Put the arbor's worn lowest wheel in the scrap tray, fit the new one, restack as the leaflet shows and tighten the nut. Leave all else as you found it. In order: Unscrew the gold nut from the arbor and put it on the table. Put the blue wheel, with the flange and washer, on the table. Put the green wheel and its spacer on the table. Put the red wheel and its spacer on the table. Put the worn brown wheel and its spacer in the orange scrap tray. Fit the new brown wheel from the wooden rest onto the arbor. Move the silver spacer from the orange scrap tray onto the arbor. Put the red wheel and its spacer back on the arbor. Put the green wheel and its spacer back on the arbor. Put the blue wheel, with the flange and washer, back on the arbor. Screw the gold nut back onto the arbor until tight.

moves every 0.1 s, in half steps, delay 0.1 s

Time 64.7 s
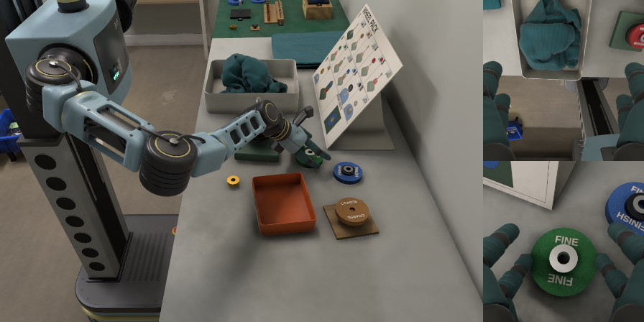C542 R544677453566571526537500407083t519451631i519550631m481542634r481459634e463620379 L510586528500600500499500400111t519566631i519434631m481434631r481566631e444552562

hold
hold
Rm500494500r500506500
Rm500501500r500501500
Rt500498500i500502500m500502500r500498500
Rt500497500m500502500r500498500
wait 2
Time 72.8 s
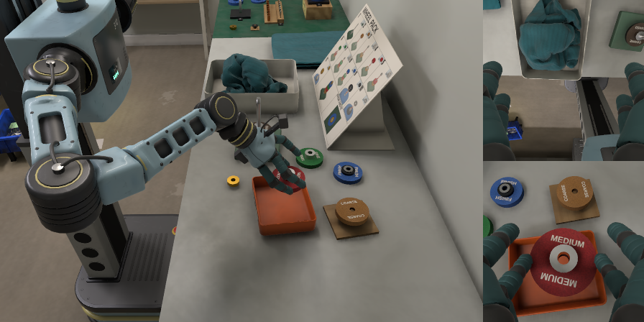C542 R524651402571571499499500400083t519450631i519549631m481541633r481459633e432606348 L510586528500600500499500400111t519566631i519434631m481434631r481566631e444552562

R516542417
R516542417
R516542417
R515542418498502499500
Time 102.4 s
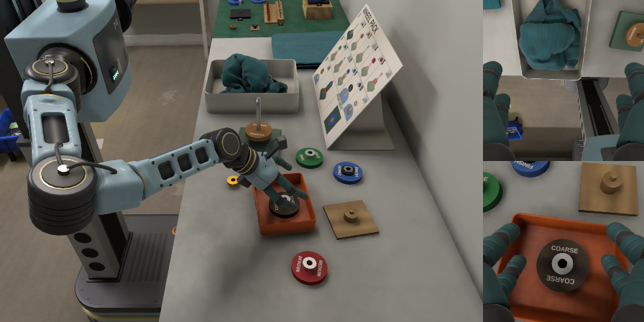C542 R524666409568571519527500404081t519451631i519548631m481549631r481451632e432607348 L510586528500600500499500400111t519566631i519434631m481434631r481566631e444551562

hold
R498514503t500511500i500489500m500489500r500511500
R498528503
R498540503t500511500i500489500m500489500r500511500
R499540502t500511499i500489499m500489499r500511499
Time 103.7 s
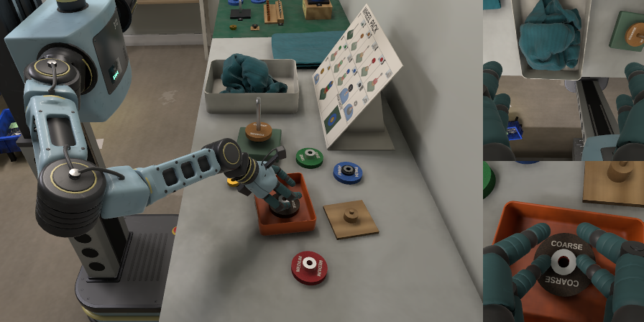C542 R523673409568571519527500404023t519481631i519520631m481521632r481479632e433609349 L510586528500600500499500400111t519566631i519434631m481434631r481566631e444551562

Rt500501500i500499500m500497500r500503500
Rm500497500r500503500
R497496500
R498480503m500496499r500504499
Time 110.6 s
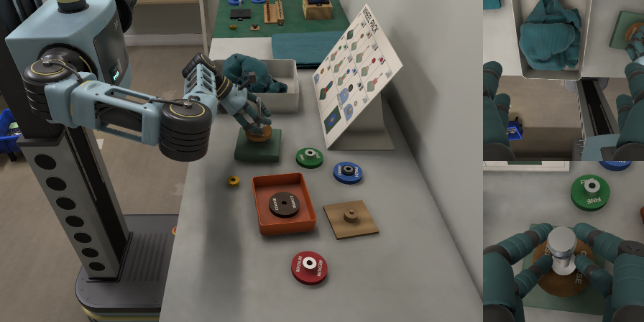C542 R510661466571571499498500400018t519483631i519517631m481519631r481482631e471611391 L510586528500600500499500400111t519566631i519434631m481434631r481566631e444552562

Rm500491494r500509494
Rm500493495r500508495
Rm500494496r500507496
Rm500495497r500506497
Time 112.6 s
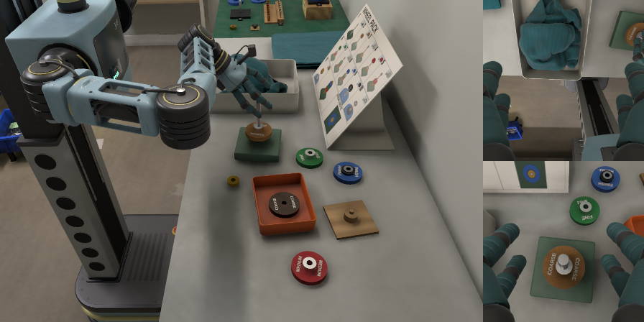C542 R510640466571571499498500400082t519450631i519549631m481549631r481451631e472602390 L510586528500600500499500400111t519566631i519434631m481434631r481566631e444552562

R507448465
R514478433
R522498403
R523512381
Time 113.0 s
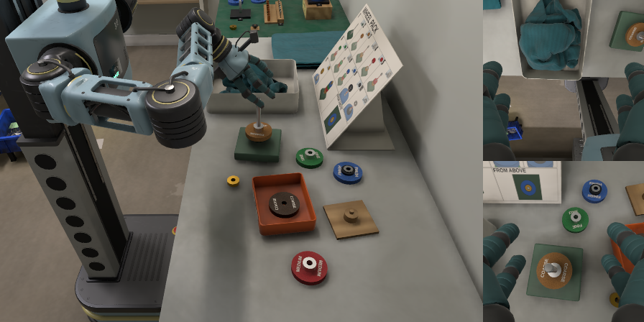C542 R511632459571571499498500400083t519450631i519549631m481549631r481450631e470598385 L510586528500600500499500400111t519566631i519434631m481434631r481566631e444552562

R526522371
R527528370
R526534371
R526536371
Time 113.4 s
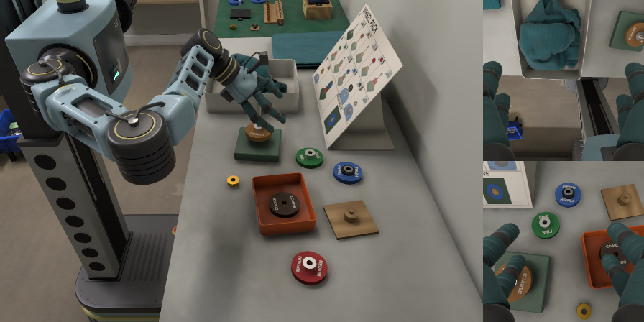C542 R516635438571571499499500400083t519450631i519549631m481549631r481450631e458600367 L510586528500600500499500400111t519566631i519434631m481434631r481566631e444552562

R525540373
R526542374e409506438
R526544374e413500448
R526546374
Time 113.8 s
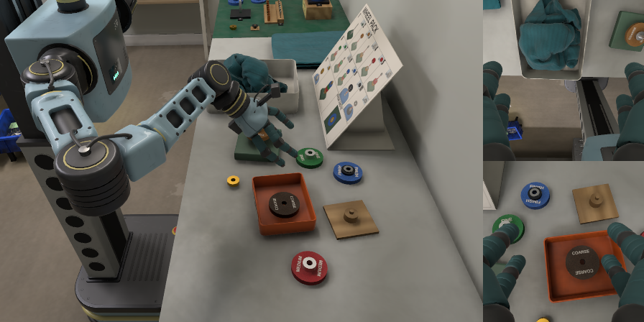C542 R521643416571571499499500400083t519450631i519549631m481549631r481450631e443603354 L510586528500600500499500400111t519566631i519434631m481434631r481566631e444552562

R525548376
R524552377
R526552378
R524556380
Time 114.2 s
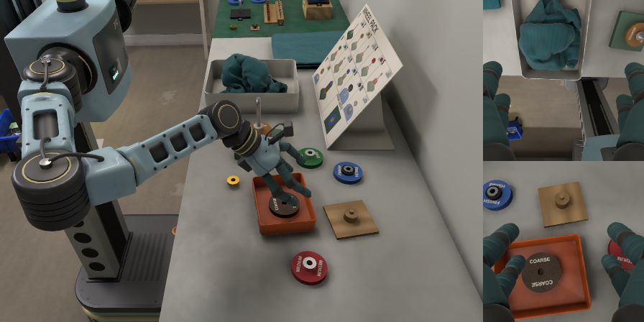C542 R526651395570571499498500400083t519450631i519549631m481549631r481450631e430603347 L510586528500600500499500400111t519566631i519434631m481434631r481566631e444551562

R525558383
R524560387
R522560396
R516550417
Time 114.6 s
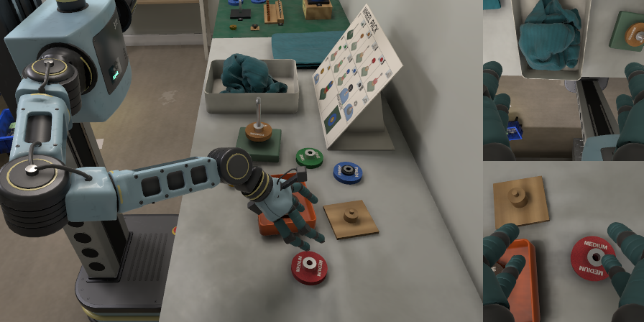C542 R531661375571571499498500400083t519450631i519549631m481549631r481450631e424604346 L510586528500600500499500400111t519566631i519434631m481434631r481566631e444551562

R511538440
R504522468
hold
hold
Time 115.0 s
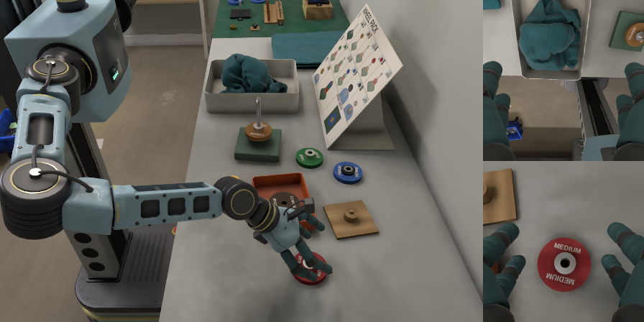C542 R533668365571571499498500400083t519450631i519549631m481549631r481450631e424605346 L510586528500600500499500400111t519566631i519434631m481434631r481566631e444551562

R499498502
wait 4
R498498506
hold
hold
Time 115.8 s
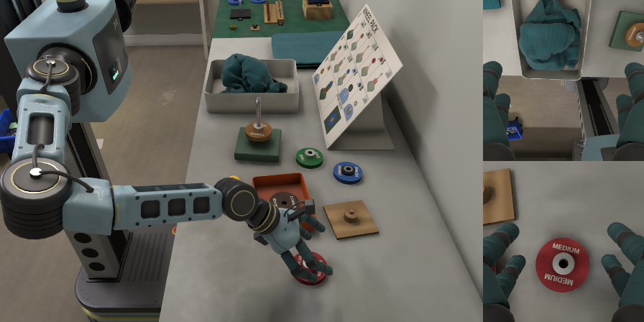C542 R533668364571571499498500400083t519450631i519549631m481549631r481450631e424605346 L510586528500600500499500400111t519566631i519434631m481434631r481566631e444551562

hold
hold
R499518502
R499538502
R499552502
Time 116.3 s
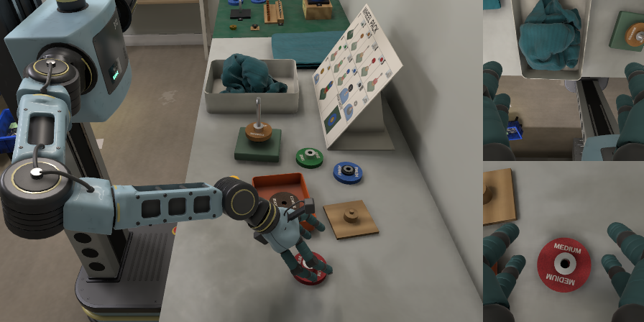C542 R533669365571571499498500400083t519450631i519549631m481549631r481450631e424605346 L510586528500600500499500400111t519566631i519434631m481434631r481566631e444551562

R499550502
R496534502
hold
hold
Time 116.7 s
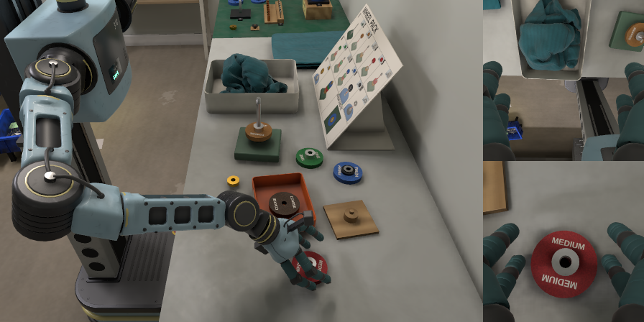C542 R533677365571571499498500400083t519450631i519549631m481549631r481450631e426608347 L510586528500600500499500400111t519566631i519434631m481434631r481566631e444551562

hold
R499498502
hold
Rm500485500r500515500
Rm500483501r500517501
Rm500487501r500514501
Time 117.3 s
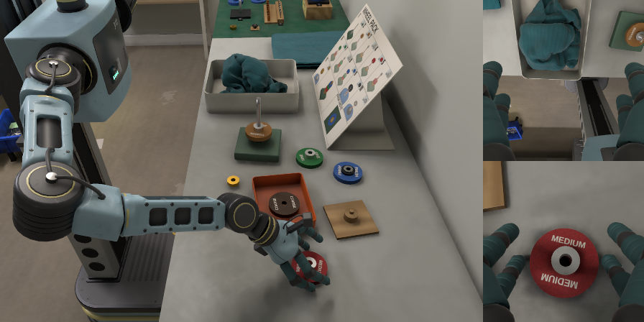C542 R533678365571571499498500400083t519450631i519549631m481547632r481452632e426608347 L510586528500600500499500400111t519566631i519434631m481434631r481566631e444551562

Rm500489501r500511501
Rm500488501r500512501
hold
hold
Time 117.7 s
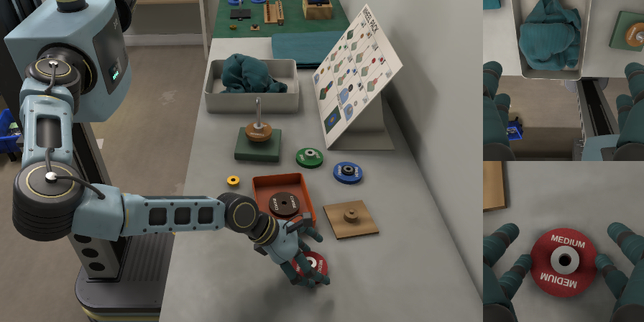C542 R533678365571571499498500400083t519450631i519549631m481541633r481459633e426608347 L510586528500600500499500400111t519566631i519434631m481434631r481566631e444551562

hold
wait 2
R498480503
R498460509
R493442525
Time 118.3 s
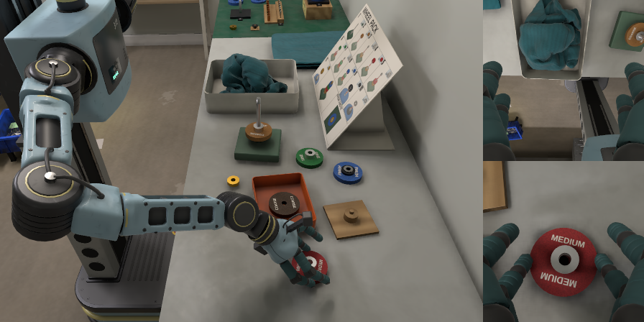C542 R533676365571571499498500400083t519450631i519549631m481541633r481459633e426608347 L510586528500600500499500400111t519566631i519434631m481434631r481566631e444551562

R487434543
R484434561
R482438572
R482444579
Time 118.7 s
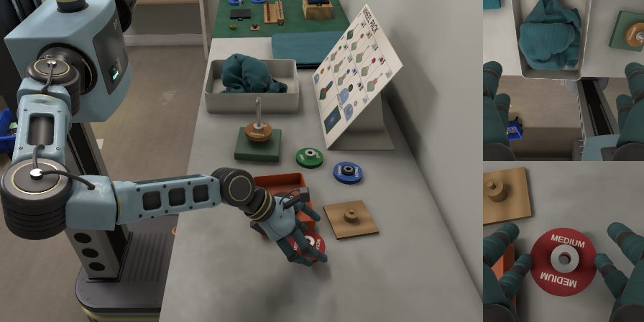C542 R531666372571571499498500400083t519450631i519549631m481541633r481459633e424606346 L510585528500600500499500400111t519566631i519434631m481434631r481566631e444551562

R481448581
R479450583e518492503
R478452584e525490507
R478454587
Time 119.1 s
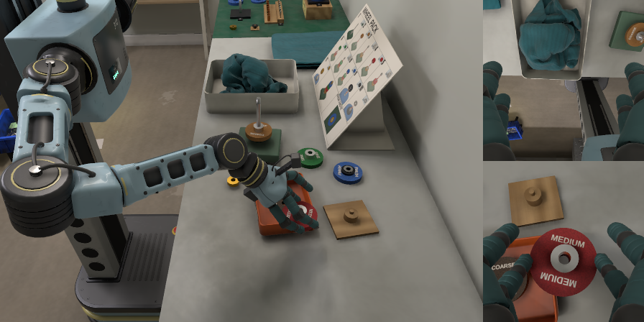C542 R528657386571571499498500400083t519450631i519549631m481541633r481459633e425605346 L510586528500600500499500400111t519566631i519434631m481434631r481566631e444551562

R478458587
R478460587
R478460587
R478460587
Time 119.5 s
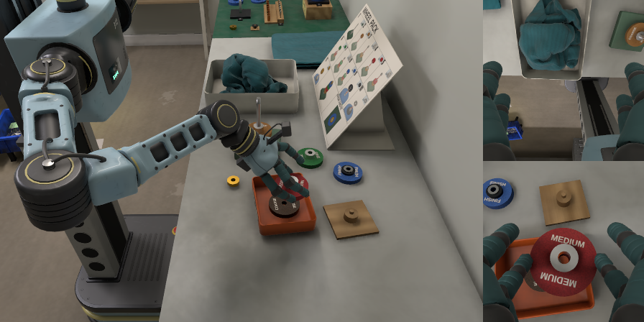C542 R525650401571571499498500400083t519450631i519549631m481541633r481459633e430604348 L510586528500600500499500400111t519566631i519434631m481434631r481566631e444551562

R477460589
R477462589
R477464589e563490536
R477466589
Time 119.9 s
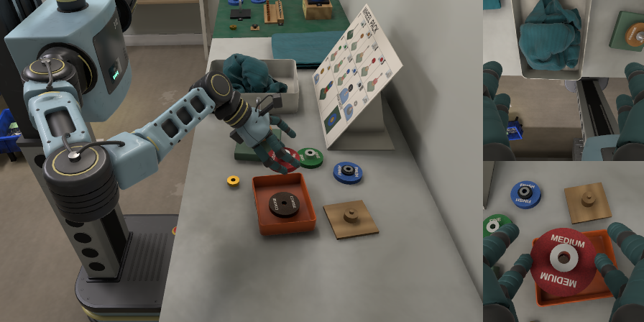C542 R521644415571571499498500400083t519450631i519549631m481541633r481459633e439603351 L510586528500600500499500400111t519566631i519434631m481434631r481566631e444551562

R477466589
R476466590
R476466590
R476468590
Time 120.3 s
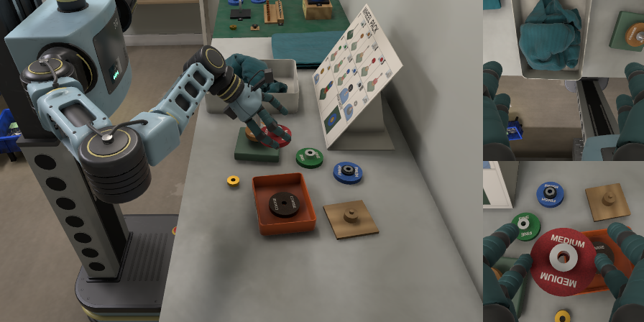C542 R517638430571571499498500400083t519450631i519549631m481541633r481459633e450602359 L510586528500600500499500400111t519566631i519434631m481434631r481566631e444551562

R478468591
R478472591
R476474590
R476476590e550480579
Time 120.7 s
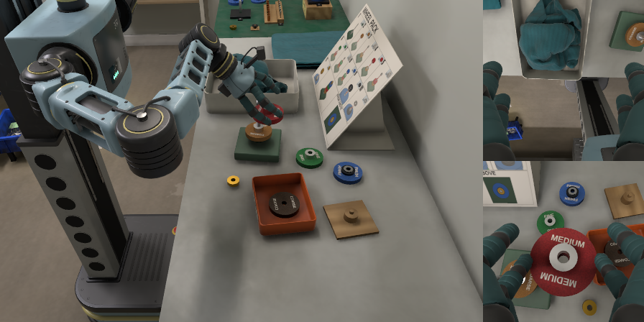C542 R514633446571571498498500400083t519450631i519549631m481541633r481459633e461600370 L510586528500600500499500400111t519566631i519434631m481434631r481566631e444551562

R476478590 Le504502498
R477486586
R480494575
R484512551
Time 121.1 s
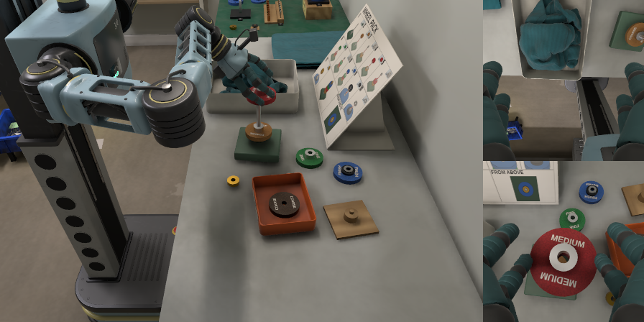C542 R510630461571571498498500400083t519450631i519549631m481541633r481459633e469596384 L510586528500600500499500400111t519566631i519434631m481434631r481566631e444552562

R489522527
R495520509
hold
hold
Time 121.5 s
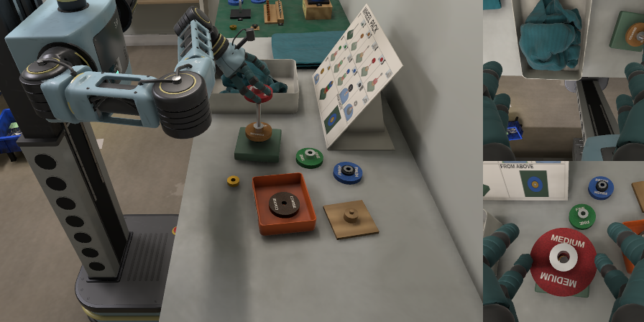C542 R509633466571571498498500400083t519450631i519549631m481541633r481459633e472597391 L510586528500600500499500400111t519566631i519434631m481434631r481566631e444552562

hold
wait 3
R496500495
hold
hold
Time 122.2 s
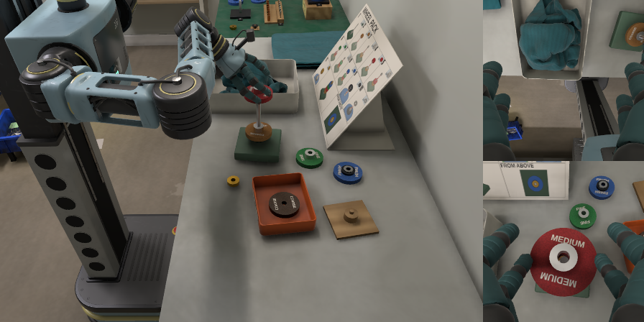C542 R509633466571571499498500400083t519450631i519549631m481541633r481459633e472597391 L510586528500600500499500400111t519566631i519434631m481434631r481566631e444552562

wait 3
R498500499
R498504499
R498508499
R498510499
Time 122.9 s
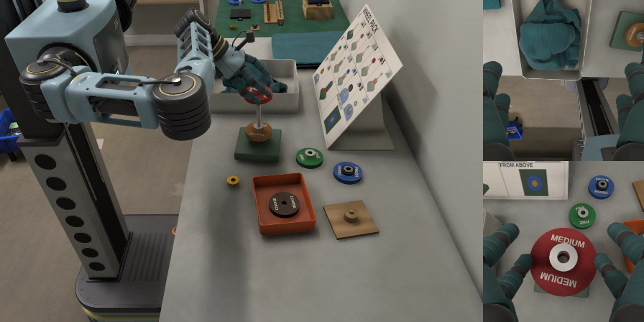C542 R509634466571571499498500400083t519450631i519549631m481541633r481459633e472597390 L510586528500600500499500400111t519566631i519434631m481434631r481566631e444552562

R498510499
R498510499
R498510499
R497510498
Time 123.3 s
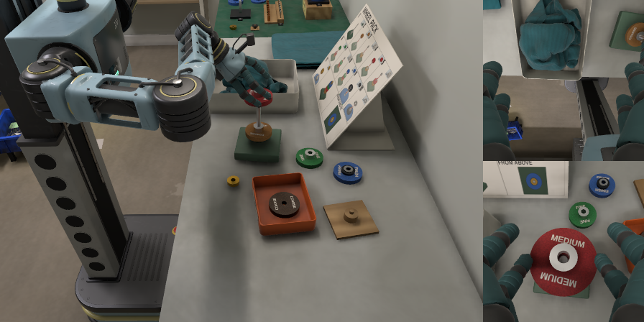C542 R509636466571571499498500400083t519450631i519549631m481541633r481459633e472598390 L510586528500600500499500400111t519566631i519434631m481434631r481566631e444552562

R497510498
R498510499
R498508499
R498506499
